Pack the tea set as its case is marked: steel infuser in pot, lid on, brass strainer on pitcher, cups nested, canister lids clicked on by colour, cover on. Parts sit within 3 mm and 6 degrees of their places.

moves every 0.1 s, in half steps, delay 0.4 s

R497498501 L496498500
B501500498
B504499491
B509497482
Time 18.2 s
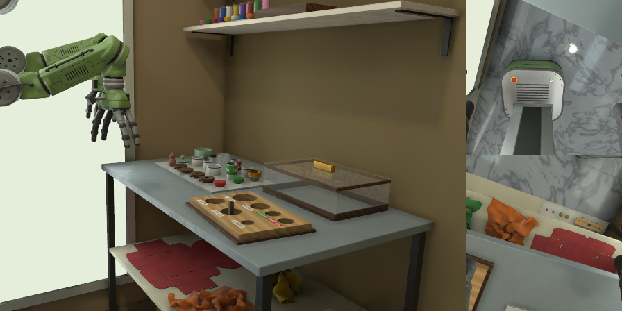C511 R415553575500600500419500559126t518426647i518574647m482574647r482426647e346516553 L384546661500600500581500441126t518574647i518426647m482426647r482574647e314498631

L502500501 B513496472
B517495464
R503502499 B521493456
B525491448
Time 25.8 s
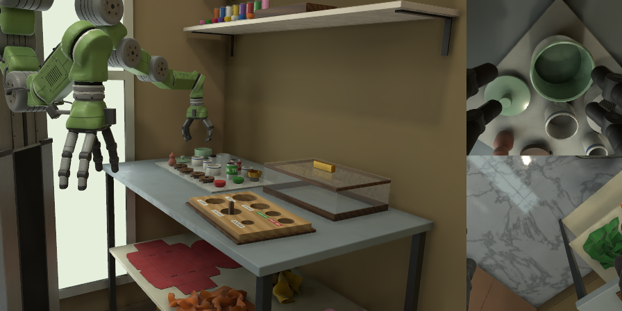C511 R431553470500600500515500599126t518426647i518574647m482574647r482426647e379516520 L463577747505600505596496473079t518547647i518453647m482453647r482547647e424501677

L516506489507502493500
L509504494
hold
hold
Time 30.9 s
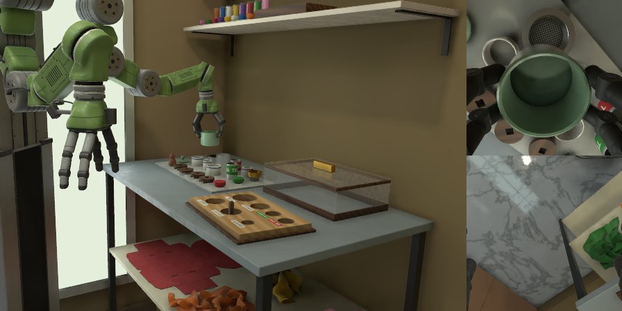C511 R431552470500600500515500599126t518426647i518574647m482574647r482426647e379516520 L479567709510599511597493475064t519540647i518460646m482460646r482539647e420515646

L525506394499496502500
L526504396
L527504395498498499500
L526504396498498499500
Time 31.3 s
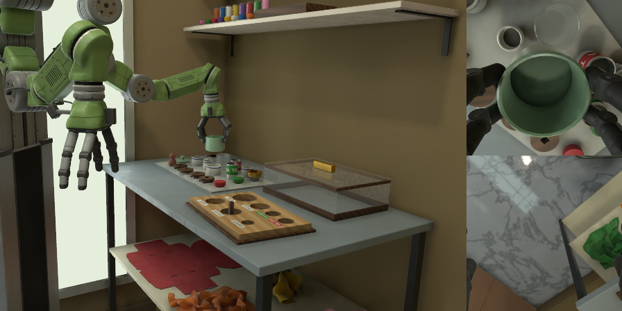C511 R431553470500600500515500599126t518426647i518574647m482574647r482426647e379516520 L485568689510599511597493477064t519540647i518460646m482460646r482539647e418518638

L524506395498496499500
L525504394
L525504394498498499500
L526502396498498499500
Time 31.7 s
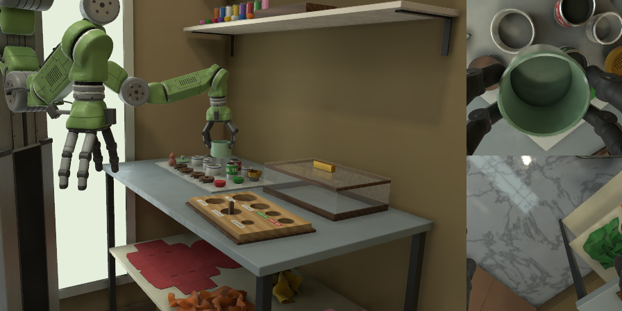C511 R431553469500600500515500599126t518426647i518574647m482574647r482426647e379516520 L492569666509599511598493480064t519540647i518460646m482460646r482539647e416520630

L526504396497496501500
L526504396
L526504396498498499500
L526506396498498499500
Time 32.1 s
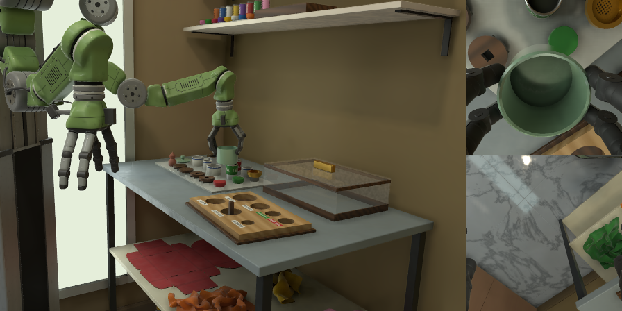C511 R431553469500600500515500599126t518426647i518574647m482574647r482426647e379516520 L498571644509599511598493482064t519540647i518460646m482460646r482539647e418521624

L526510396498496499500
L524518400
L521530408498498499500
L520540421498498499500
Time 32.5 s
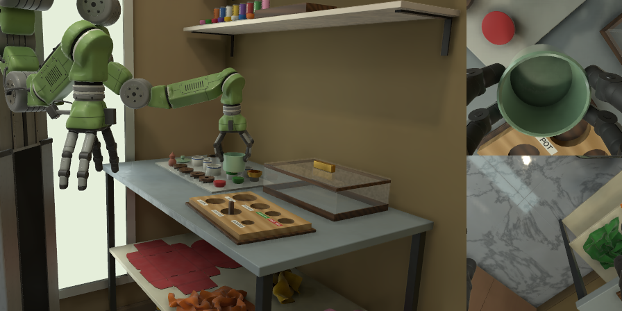C511 R431553469500600500515500599126t518426647i518574647m482574647r482426647e379516520 L505572621508599511599494484064t519540647i518460646m482460646r482539647e423521618

L512542449
L505534477
L499520497
hold
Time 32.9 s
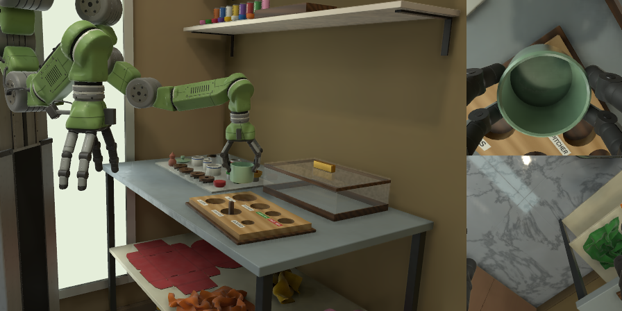C511 R431553469500600500515500599126t518426647i518574647m482574647r482426647e379516520 L511578597508599511599494487064t519540647i518460646m482460646r482539647e433519609

hold
hold
hold
hold
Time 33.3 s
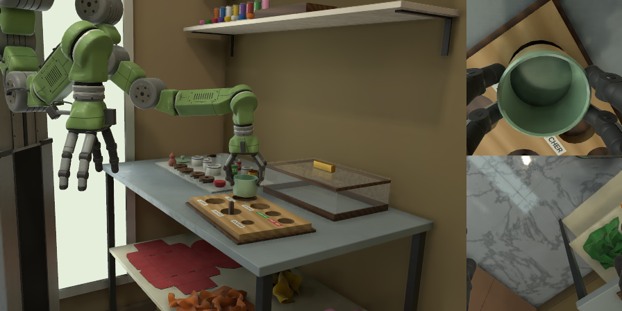C511 R431553469500600500515500599126t518426647i518574647m482574647r482426647e379516520 L513584592508599511599493487064t519540647i518460646m482460646r482539647e434520607

L501498503
L500498504
hold
hold
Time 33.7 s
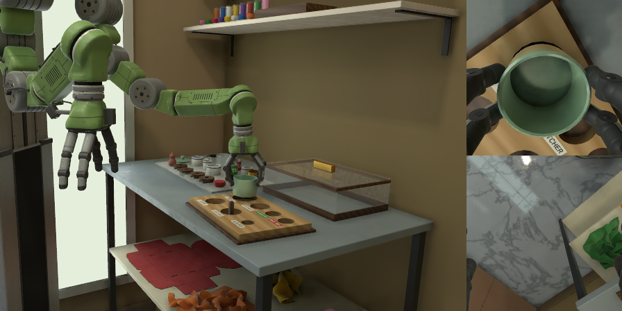C511 R431553469500600500515500599126t518426647i518574647m482574647r482426647e379516520 L513584592508599511599493487064t519540647i518460646m482460646r482539647e434520607

hold
hold
L498502499
L497506498
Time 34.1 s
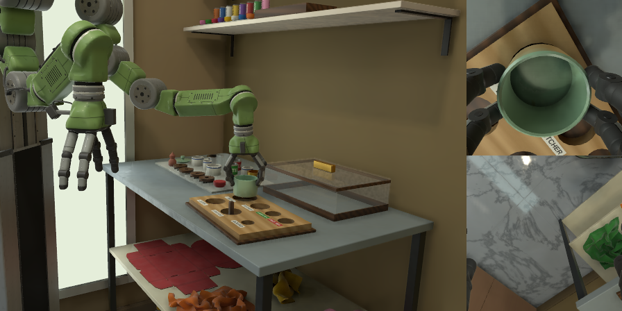C511 R431553469500600500515500599126t518426647i518574647m482574647r482426647e379516520 L513584593508599511599493487064t519540647i518460646m482460646r482539647e434520608

L496506500
L497506501
L497508501
L497508501
L497508501
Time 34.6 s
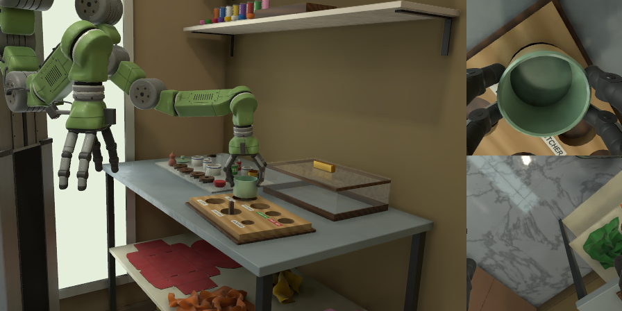C511 R431553469500600500515500599126t518426647i518574647m482574647r482426647e379516520 L513585592508599511599493487064t519540647i518460646m482460646r482539647e434520607

L499508502
L499508502
L499508502
L499508502
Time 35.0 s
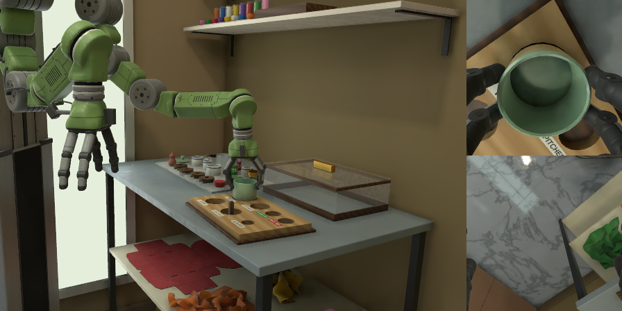C511 R431553469500600500515500599126t518426647i518574647m482574647r482426647e379516520 L513587592508599511599493487064t519540647i518460646m482460646r482539647e434520607

L497506501
L497502501
L497500501
hold
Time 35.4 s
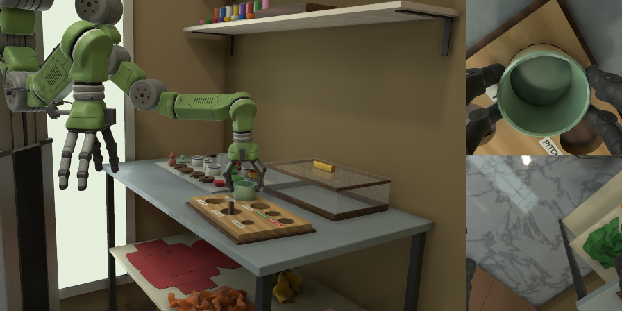C511 R431553469500600500515500599126t518426647i518574647m482574647r482426647e379516520 L513589592508599511599493487064t519540647i518460646m482460646r482539647e434521607

hold
Lt500494499i501509499m501509499r501491499
Lt500501500i500501500m500501500r500499500
Li500499500m500499500r500501500
Lt500501500i500499500m500499500r500501500
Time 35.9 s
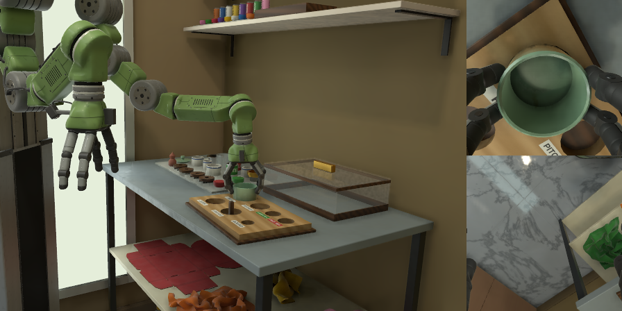C511 R431553469500600500515500599126t518426647i518574647m482574647r482426647e379516520 L513591592508599511599493487064t519540647i518460646m482460646r482539647e434521607

Lt500502500i500498500m500498500r500502500
Lt500503500i500498500m500497500r500503500
Lt500506500i500494500m500494500r500507500
Lt500504500i500495500m500495500r500505500
Lm500497500
hold
L499492502
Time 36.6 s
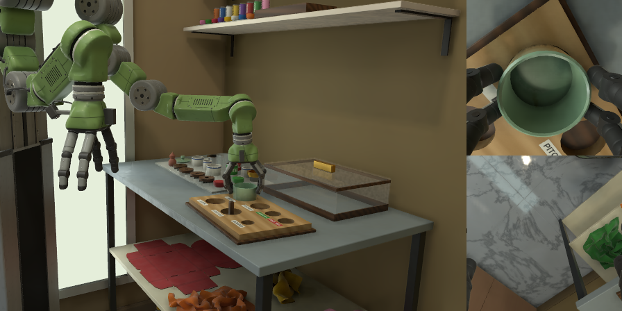C511 R431553469500600500515500599126t518426647i518574647m482574647r482426647e379516520 L513591592508599511599493487072t519544647i518457646m482456646r482543647e434521607

L499476502
L496462518500494500500
L489456549500488500500
L481462577497482501500m500501500
L479474595496476502500
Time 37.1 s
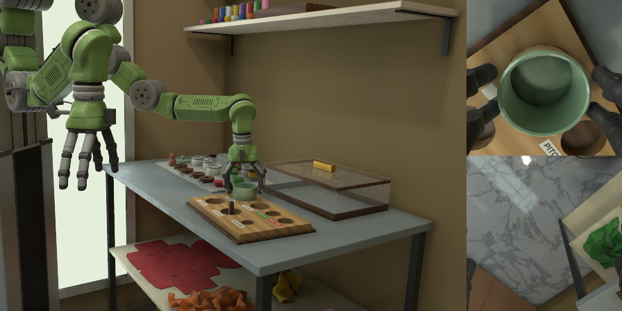C511 R431553469500600500515500599126t518426647i518574647m482574647r482426647e379516520 L513589592508599511599493487079t519547647i518453646m482452646r482547647e434521607

L478486604498472503500
L480492605499472502500
L480496605499472502500
L479496602499472502500
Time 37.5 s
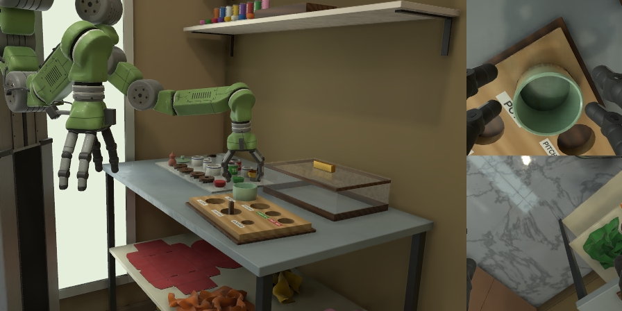C511 R431553469500600500515500599126t518426647i518574647m482574647r482426647e379516520 L511582601508599510600493495079t519547647i518452646m482452646r482547647e430521611

L477498603498472503500
L478496604499472502500e496494533
L478496604497472501500e497492531
L478496604497474501500e501494533
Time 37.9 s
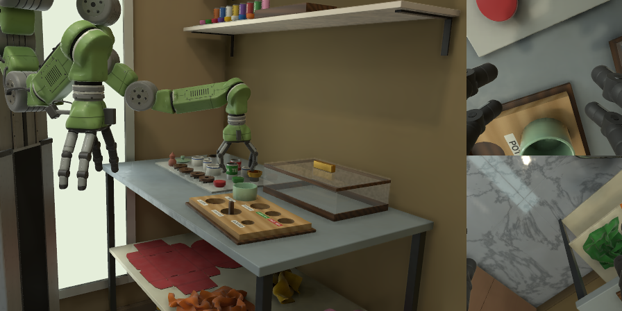C511 R431553469500600500515500599126t518426647i518574647m482574647r482426647e379516520 L506580624505599509599494516079t519547647i518452646m482453646r482547647e426522619

L478496604499474502500e505496534
L479496602500472500500e507494535
L479494602498472499500e509492539
L477496603497472501500e512490542
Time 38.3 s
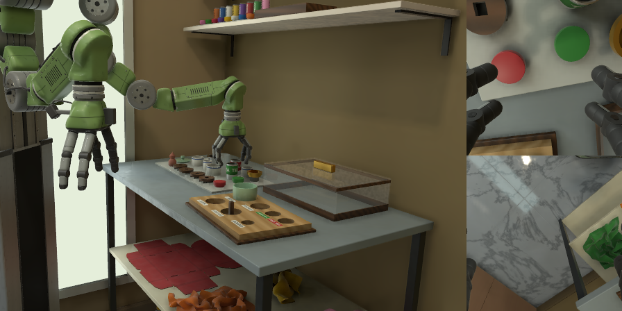C511 R431552469500600500515500599126t518426647i518574647m482574647r482426647e379515520 L501579646502600507593496536079t519547647i518452646m482453646r482547647e425522626

L477496603497472501500e515488544
L478496604500472500500e516484547
L479494602500474500500
L479494602498474499500
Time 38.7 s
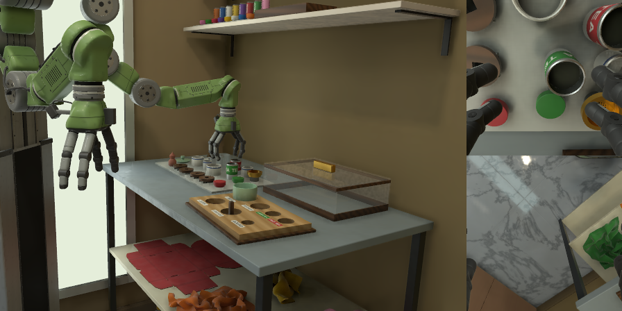C511 R431553469500600500515500599126t518426647i518574647m482574647r482426647e379515520 L496579668500600505584497555079t519547647i518452646m482453646r482547647e426520634

L478496601498472499500
L477498603498472499500
L479502600498474499500
L479506595499474497500
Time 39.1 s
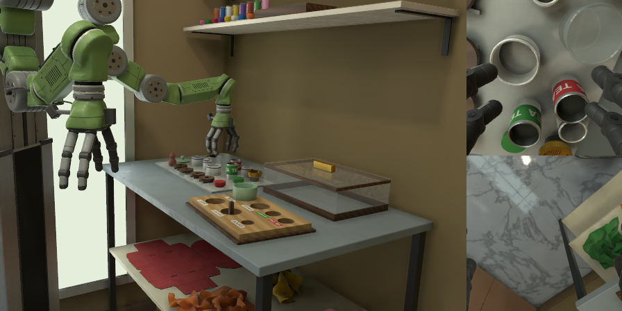C511 R431553470500600500515500599126t518426647i518574647m482574647r482426647e379516520 L492578691499600503571499571079t519547647i518452646m482453646r482547647e429517645

L482512576501480498500
L488518547501488498500
L494514522
hold
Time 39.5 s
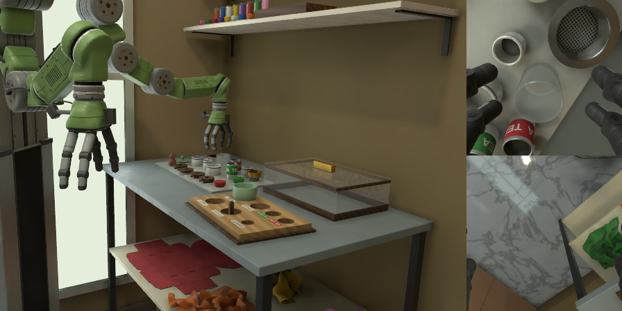C511 R431553470500600500515500599126t518426647i518574647m482574647r482426647e379516520 L487579713499600500555501584079t519547647i518452646m482453646r482547647e432511659

hold
hold
hold
hold
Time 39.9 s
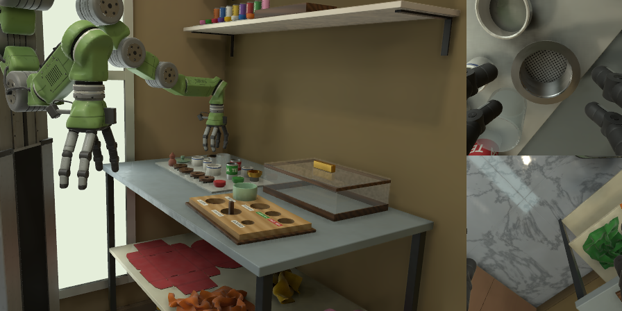C511 R431552470500600500515500599126t518426647i518574647m482574647r482426647e379516520 L484582725500600499546501589079t519547647i518452646m482453646r482547647e434506668

hold
hold
L498498496
hold
hold
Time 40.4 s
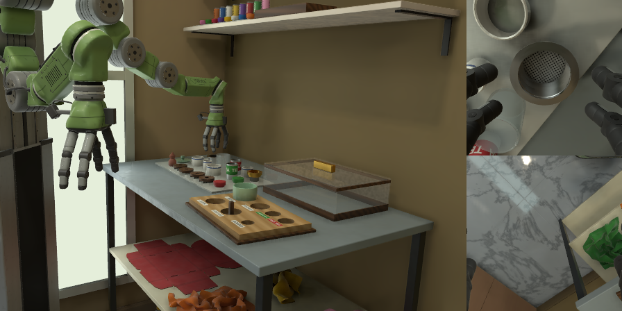C511 R431552470500600500515500599126t518426647i518574647m482574647r482426647e379516520 L484582725500600500546500589079t519547647i518452646m482453646r482547647e434506667

hold
L498508499
L498518499
L498528499
L498532499500498500500
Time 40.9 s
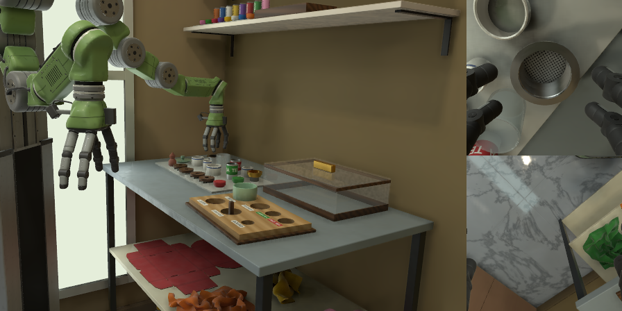C511 R431553470500600500515500599126t518426647i518574647m482574647r482426647e379516520 L484582725500600500546500589079t519547647i518452646m482453646r482547647e434506667

L500526500502498501500
L499518497
L497510498
hold
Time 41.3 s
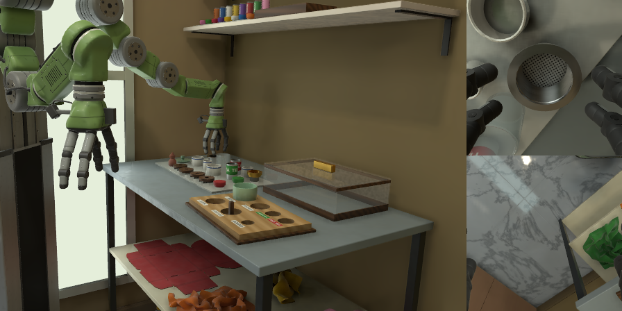C511 R431552470500600500515500599126t518426647i518574647m482574647r482426647e379516520 L484587725500600500546500589079t519547647i518452646m482453646r482547647e435506669

L497498498
Lt500497500i500503500m500503500r500497500
Lt500495500i500505500m500505500r500495500
Li500505500m500505500r500495500
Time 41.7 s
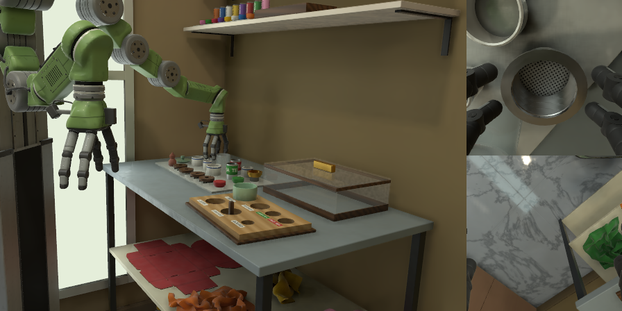C511 R431552470500600500515500599126t518426647i518574647m482574647r482426647e379516520 L484591725499600500545500589079t519547647i518452646m482453646r482547647e436505669

Lt500495500i500505500m500505500r500495500
Lt500495500i500505500m500505500r500495500
Lt500495500i500505500m500505500r500495500
Lt500499500i500501500m500501500r500499500
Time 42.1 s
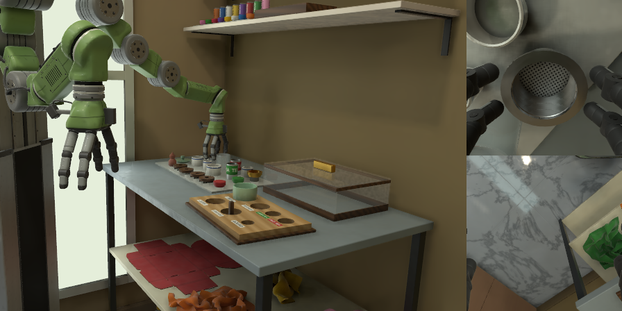C511 R431552470500600500515500599126t518426647i518574647m482574647r482426647e379516520 L484591725500600500545500589072t519544647i518456646m482456646r482544647e436505669

Lt500496500i500507500m500506500r500494500
Lt500492499i500512499m500512499r500488499
Lt500490499i500515498m500515498r500485498
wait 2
L498482499
L498462499
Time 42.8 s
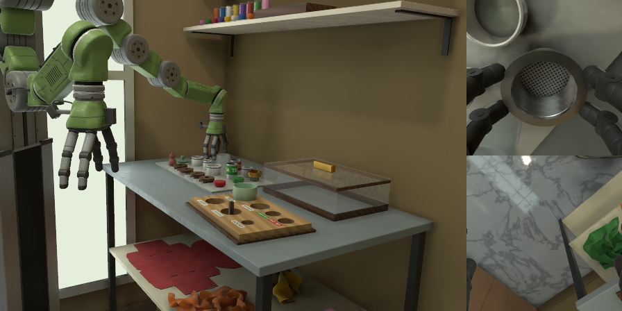C511 R431552470500600500515500599126t518426647i518574647m482574647r482426647e379516520 L484591725500600500545500589063t519539647i518460646m482461646r482540647e436505669

L498434499
L498412492
L502408471
L508420444
L514446420
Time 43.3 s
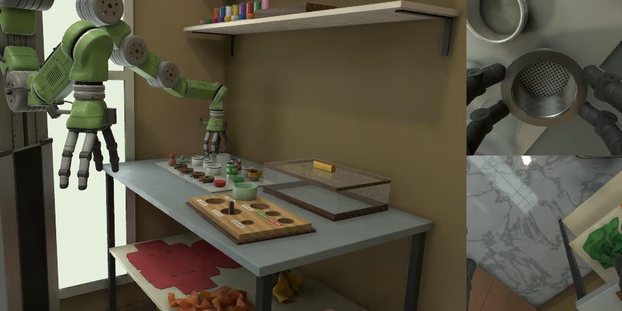C511 R431552470500600500515500599126t518426647i518574647m482574647r482426647e379516520 L484584725500600500545500589063t519539647i518460646m482461646r482540647e434506667

L518470401
L519488392
L519498392
L518502394
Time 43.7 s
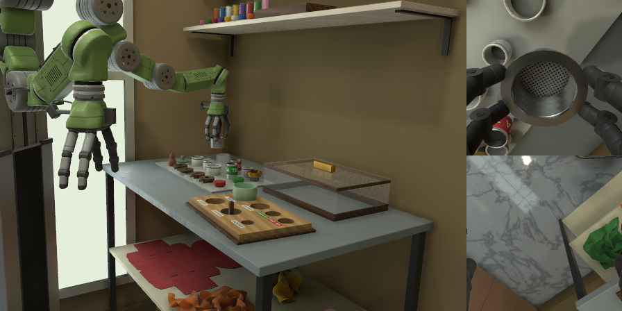C511 R431552470500600500515500599126t518426647i518574647m482574647r482426647e379516520 L486567715500600501545499589063t519539647i518460646m482461646r482540647e432509659

L518502394
L519502392
L518502394
L518502394
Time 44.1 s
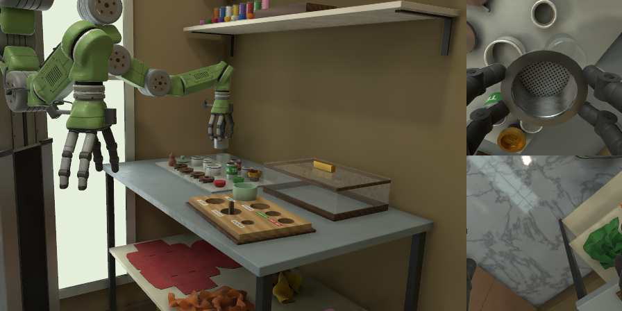C511 R431553470500600500515500599126t518426647i518574647m482574647r482426647e379516520 L491566692500600501545499589063t519539647i518460646m482461646r482540647e430514646

L518502394
L517502396
L517502396
L519502397
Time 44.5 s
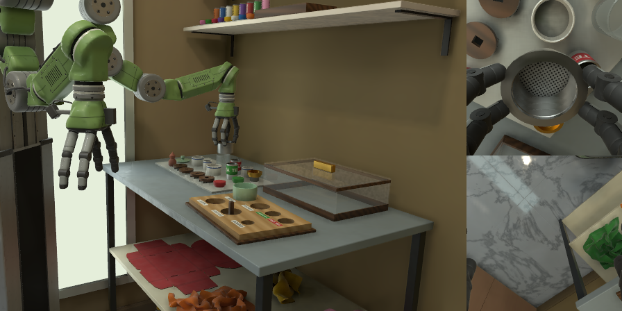C511 R431553470500600500515500599126t518426647i518574647m482574647r482426647e379516520 L496567669500600501545499589063t519539647i518460646m482461646r482540647e428517636

L519504397
L519502397498502499500
L519502397
L519502397
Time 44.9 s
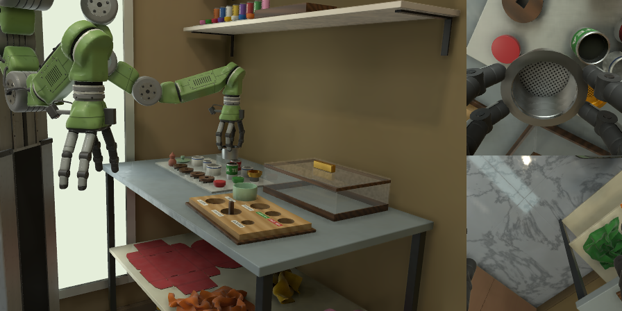C511 R431553469500600500515500599126t518426647i518574647m482574647r482426647e379516520 L501568649500600501545499589063t519539647i518460646m482461646r482540647e427519630

L517502396
L517502396
L519506397
L518512401
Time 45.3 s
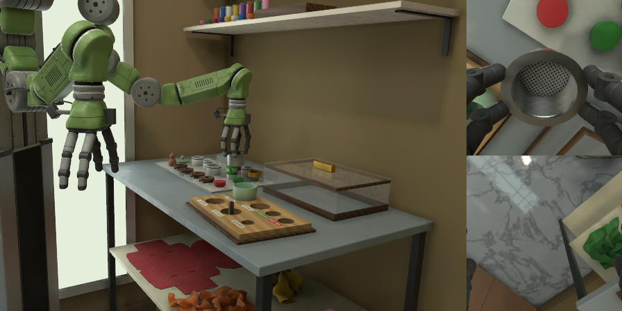C511 R431553469500600500515500599126t518426647i518574647m482574647r482426647e379516520 L506569627500600501546499589063t519539647i518460646m482461646r482540647e429520623

L515516411
L510520438
L505520465
L500512488
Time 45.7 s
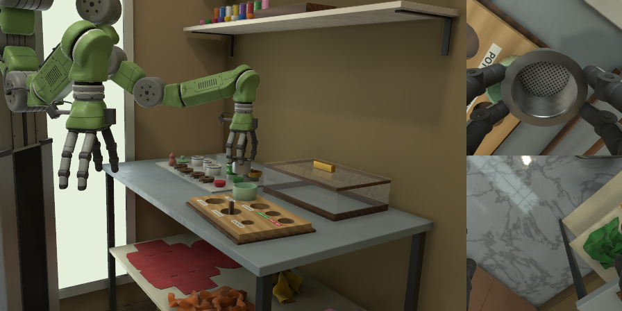C511 R431553469500600500515500599126t518426647i518574647m482574647r482426647e379516520 L511571602499600501546499589063t519539647i518460646m482461646r482540647e436519613

L498502499
hold
hold
hold
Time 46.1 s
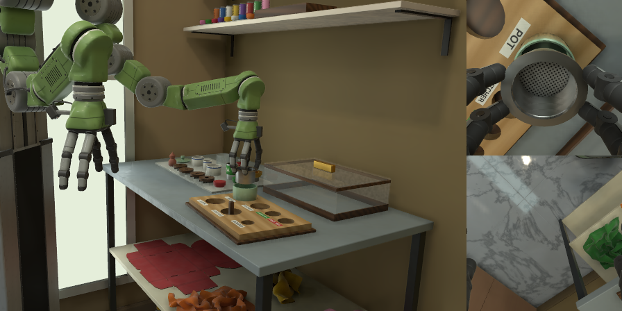C511 R431553469500600500515500599126t518426647i518574647m482574647r482426647e379516520 L513575592499600501546500589063t519539647i518460646m482461646r482540647e438518609

hold
L499498502
L500498504
hold
hold
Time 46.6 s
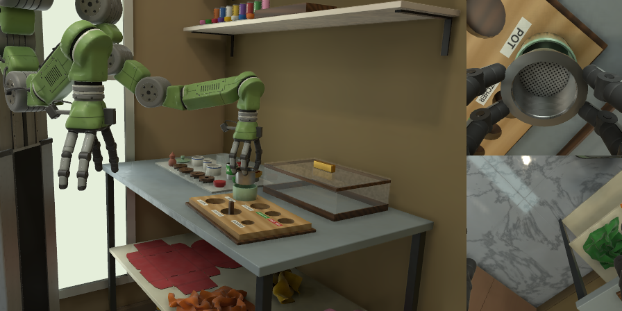C511 R431553469500600500515500599126t518426647i518574647m482574647r482426647e379516520 L513575592500600500546500589063t519539647i518460646m482461646r482540647e438518609

hold
L497500501
L497504501
L497508501
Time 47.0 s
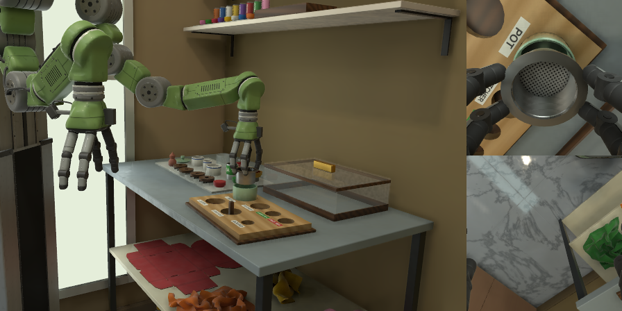C511 R431553469500600500515500599126t518426647i518574647m482574647r482426647e379516520 L513575592500600500546500589063t519539647i518460646m482461646r482540647e438518609

L499508502
L499508502
L497510501
L497510501
L499508502
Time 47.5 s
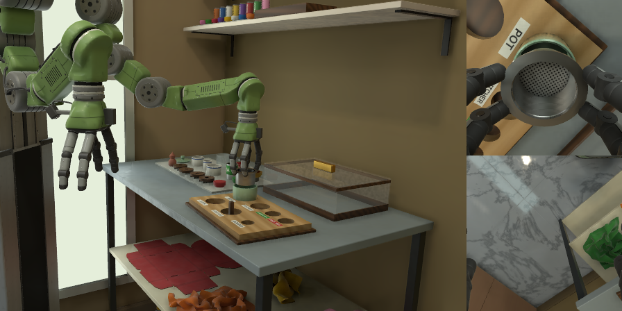C511 R431553469500600500515500599126t518426647i518574647m482574647r482426647e379516520 L513576592500600500546500589063t519539647i518460646m482461646r482540647e438519609

L499508502
L497510501
L497510501
L497510501
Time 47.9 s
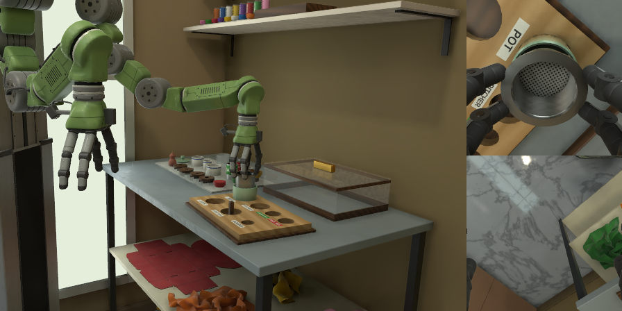C511 R431553469500600500515500599126t518426647i518574647m482574647r482426647e379516520 L513578592500600500546500589063t519539647i518460646m482461646r482540647e438519609

L497510501
L499510502
L499510502
L497510501
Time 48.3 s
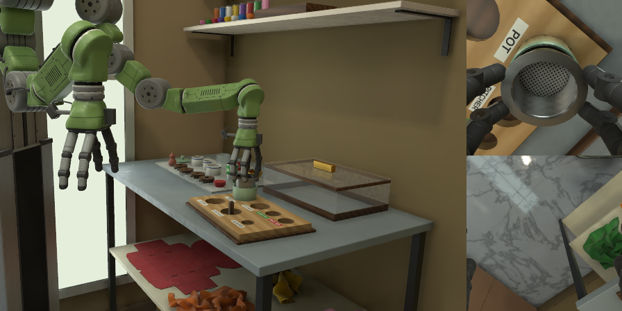C511 R431553469500600500515500599126t518426647i518574647m482574647r482426647e379516520 L513580592500600500546500589063t519539647i518460646m482461646r482540647e438520609

L497510501
L499508502
L499508502
L499510502
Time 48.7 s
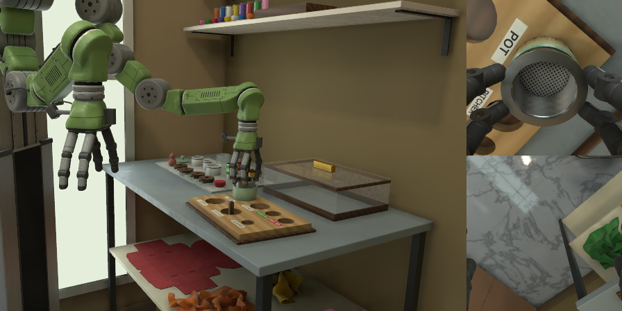C511 R431553469500600500515500599126t518426647i518574647m482574647r482426647e379516520 L513583592500600500546500589063t519539647i518460646m482461646r482540647e438520609

L497508501
hold
hold
Lt500495499i500507499m500507499r500493499
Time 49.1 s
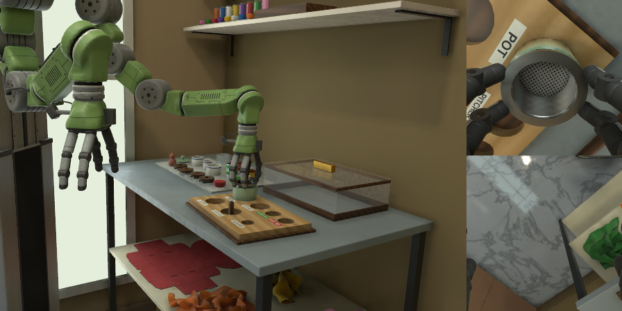C511 R431553469500600500515500599126t518426647i518574647m482574647r482426647e379516520 L513585592500600500546500589063t519539647i518460646m482461646r482540647e438520609

Lt500499500i500500501m500500501r500499500
Lt500501500i500499500m500499500r500501500
Lt500502500i500499500m500499500r500501500
Lt500502500i500498500m500498500r500502500
Lt500503500i500498500m500497500r500503500
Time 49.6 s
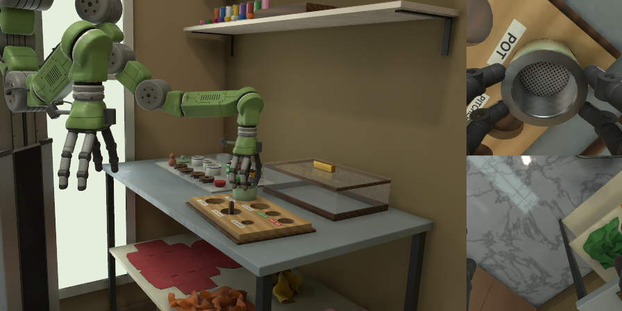C511 R431553469500600500515500599126t518426647i518574647m482574647r482426647e379516520 L513586592500600500546500589064t519539647i518460646m482461646r482540647e438521609

Lt500507500i500494500m500493500r500506500
Lt500505500i500496500m500495500r500505500
Li500497500
hold
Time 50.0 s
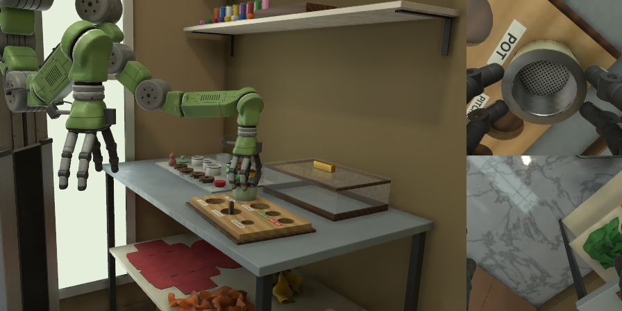C511 R431553469500600500515500599126t518426647i518574647m482574647r482426647e379516520 L513587592500600500546500589068t519542647i518458647m482458647r482542647e438521609

L499490502t499500500
L499474502
L490462520
L477456549
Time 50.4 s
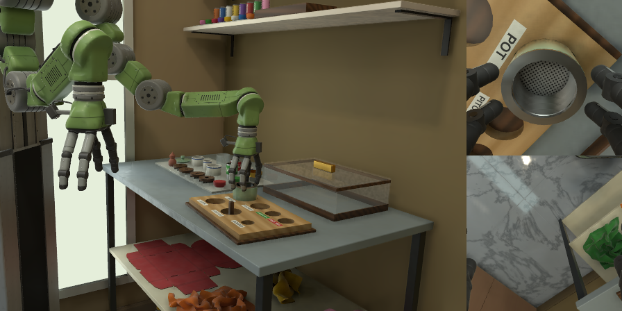C511 R431553469500600500515500599126t518426647i518574647m482574647r482426647e379516520 L513587592500600500546500589078t519547647i518453647m482453647r482547647e438521609

L463464576t500495500i500505500m500505500r500495500
L455478592t500489500i500511500m500511500r500489500
L453492600t500489500i500512500m500512500r500488500
L454500601t500489500i500512500m500512500r500488500
